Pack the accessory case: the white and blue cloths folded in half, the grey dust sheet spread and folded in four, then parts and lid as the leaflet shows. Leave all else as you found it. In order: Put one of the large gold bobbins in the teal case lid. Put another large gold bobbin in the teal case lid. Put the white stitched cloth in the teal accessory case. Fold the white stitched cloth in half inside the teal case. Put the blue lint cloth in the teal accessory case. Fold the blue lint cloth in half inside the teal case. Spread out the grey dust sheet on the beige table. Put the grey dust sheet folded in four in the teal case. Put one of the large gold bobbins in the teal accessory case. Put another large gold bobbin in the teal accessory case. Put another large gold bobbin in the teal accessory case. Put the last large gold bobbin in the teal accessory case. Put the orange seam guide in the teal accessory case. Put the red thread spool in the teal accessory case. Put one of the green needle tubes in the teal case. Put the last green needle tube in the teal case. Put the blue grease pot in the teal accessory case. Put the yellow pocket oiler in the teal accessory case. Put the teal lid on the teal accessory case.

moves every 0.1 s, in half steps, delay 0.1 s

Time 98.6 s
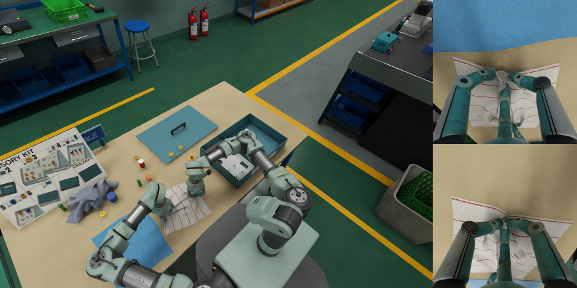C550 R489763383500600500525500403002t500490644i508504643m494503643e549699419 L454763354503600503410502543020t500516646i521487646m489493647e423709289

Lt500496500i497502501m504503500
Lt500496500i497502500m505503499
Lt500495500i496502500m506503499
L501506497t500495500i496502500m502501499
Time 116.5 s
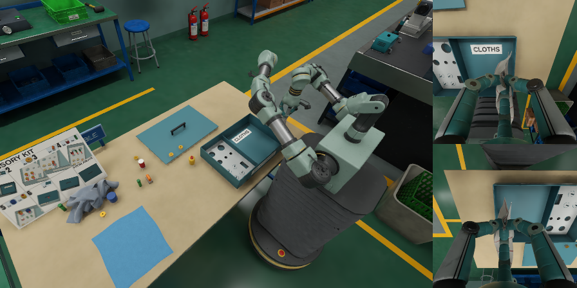C550 R605700472499600500403499475001t500490643i506505643m492503644e645668522 L572700505501600499527501596001t500507645i508492644m494496646e559653437

hold
hold
hold
hold
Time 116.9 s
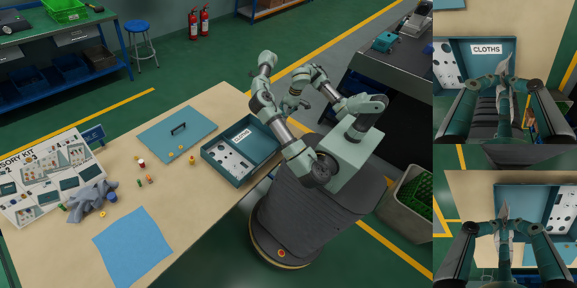C550 R605700472499600500403499475001t500490643i506505643m492503644e645668522 L572700505501600499527501596001t500507645i508492644m494496646e559653437

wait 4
R502502496 L499502498
R502510496 L500510500
R503520498 L502520499
R503534498 L503534501
R504544500 L503544501
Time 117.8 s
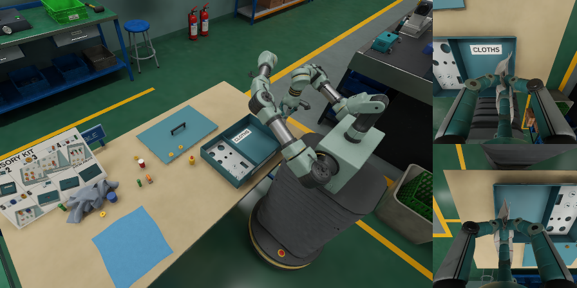C550 R605702472499600500403499475001t500490643i506505643m492503644e645669522 L572702505501600499527501596001t500507645i508492644m494496646e559654437

R504554500 L502552503
R504558502 L502556503
R504558502 L504558502
R503556501 L503558501
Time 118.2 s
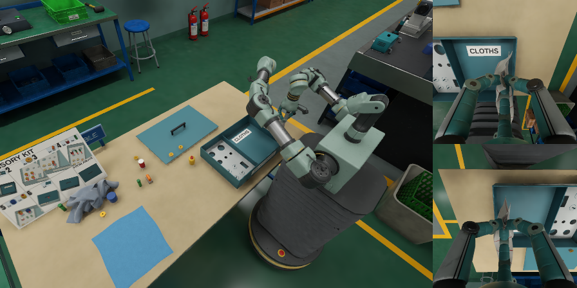C550 R605710472500600500403500474001t500490643i506505643m492503644e645675524 L573710506501600499527501596001t500507645i508492644m494496646e557659438

R501554497 L501554497
R498552494 L498552494
R495548489 L494546490
R491544487e488544493 L490544488e488524500
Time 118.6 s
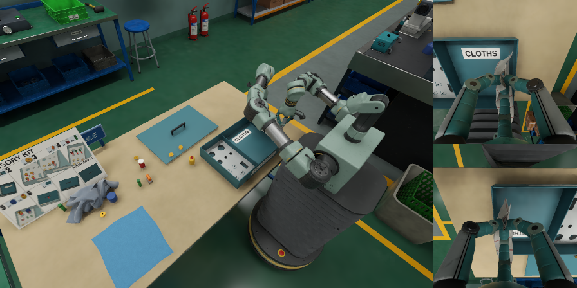C550 R605719473500600500403500475001t500490643i506505643m492503644e646682525 L573720506501600499527501596001t500507645i508492644m494496646e555666438

R486538483e482544490 L485538484e479534490
R484534479e480542487 L483534480
R481530474e475536483 L480528477
R480526472e474532481 L478524473
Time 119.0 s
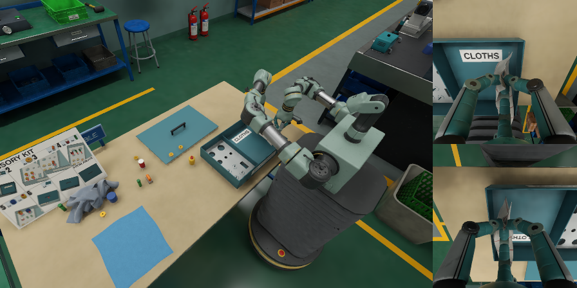C550 R603727471500600500403500475001t500490643i506505643m492503644e644689523 L571727504501600499527501596001t500507645i508492644m494496646e551671437

R477524472e474530481 L477522472
R477522472e472528478 L477522472
R477524472e474530478 L477524472
R477528472e472528475 L476526473
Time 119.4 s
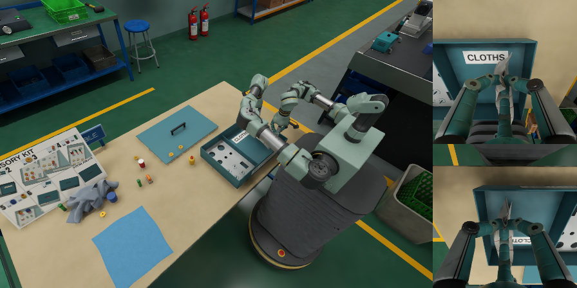C550 R599731467500600500403500475001t500490643i506505643m492503644e639694520 L567731500501600499527501596001t500507645i508492644m494496646e547674433

R477528472e476530477 L477526475
R477532472e475530476 L477530475
R477532472e477532475 L477532472
R477532472e480536477 L476532473
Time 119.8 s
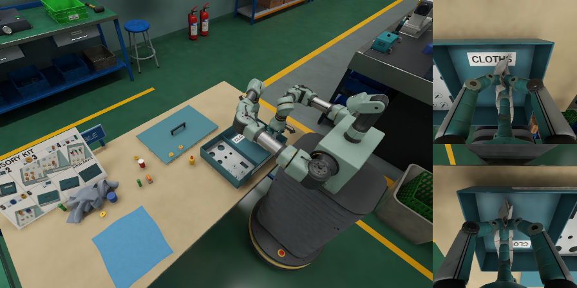C550 R595736463500600500403500475001t500490643i506505643m492503644e634699516 L563736496501600499527501596001t500507645i508492644m494496646e542677429

R477532472 L477532472
R477532472 L478532473
R477534472 L478532473
R477534472 L476532473
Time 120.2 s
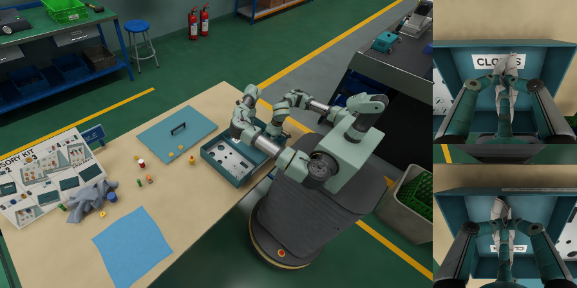C550 R591742459500600500403500475001t500490643i506505643m492503644e630704512 L559742492501600499527501596001t500507645i508492644m494496646e538681425

R477534472 L476534473
R477534472 L476532473
R478532473 L478532473
R478532473 L479532475
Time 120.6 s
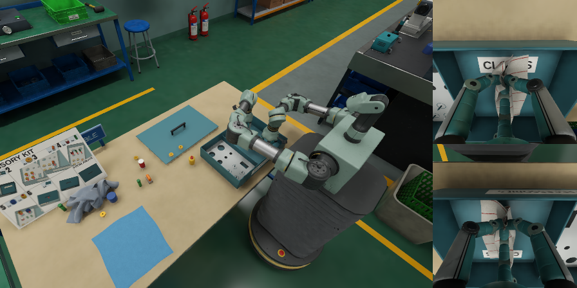C550 R587748454500600500403500474001t500490643i506505643m492503644e627708508 L555748487501600499527501596001t500507645i508492644m494496646e535685420

R479530475 L480530477
R480526477 L482526479
R484522479 L483522480
R486518483 L486518483
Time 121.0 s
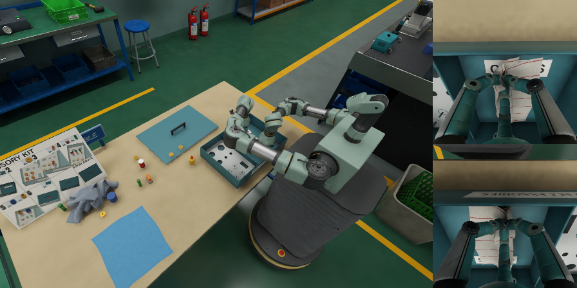C550 R583754450500600500403500474001t500490643i506505643m492503644e624712504 L551754483501600499527501596001t500507645i508492644m494496646e532688416

R489516483 L488516484
R490514485 L489514486
R492512488 L491512489
R495510492 L492508491
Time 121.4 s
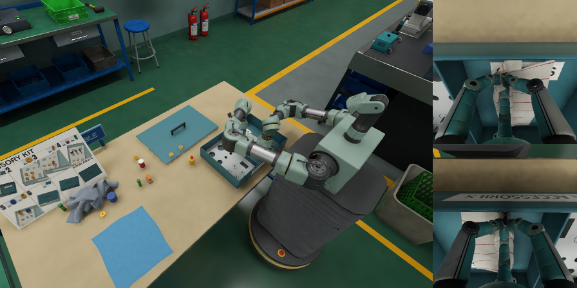C550 R580757448500600500403500474001t500490643i506505643m492503644e623714501 L548757481501600499527501596001t500507645i508492644m494496646e531690413

R497506492
R500502496
L502498499
L502498499
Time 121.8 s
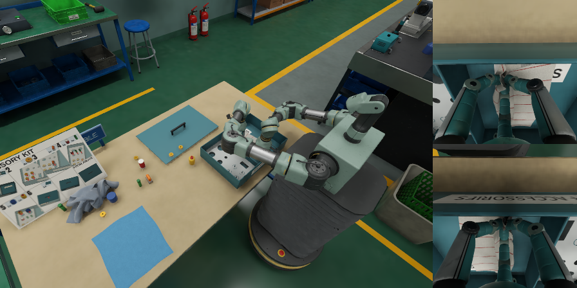C550 R579759447500600500403500474001t500490643i506505643m492503644e622715499 L547759480501600499527501596001t500507645i508492644m494496646e530691412

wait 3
R501496497 L501496497
R498496494 L498496497
R496494490 L496494493
R495494492 L495494492
R495492492 L494492490
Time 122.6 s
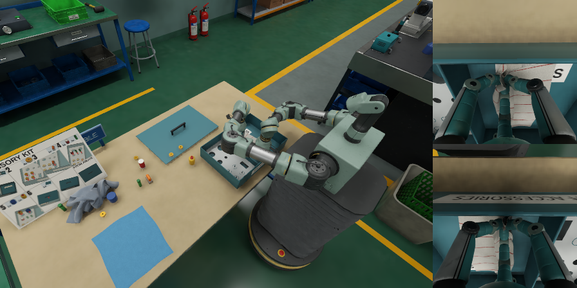C550 R578758446500600500403500474001t500490643i506505643m492503644e621715499 L546758479501600499527501596001t500507645i508492644m494496646e530691412

R494492490 L492492491
R495494489 L492492491
R496494490
L497496495
